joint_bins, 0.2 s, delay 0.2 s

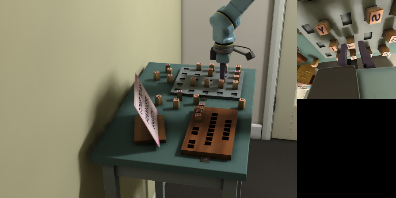R joints -2 36 -20 108 7 45 -42, 535 -109 865, 0 0 -100, 1 -100 0, 27. Torso joints 469. Camera 405 1307 1516, 24 -85 -47, -97 -25 -4

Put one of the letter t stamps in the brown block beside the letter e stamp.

129 129 128 127 128 128 128 39 128
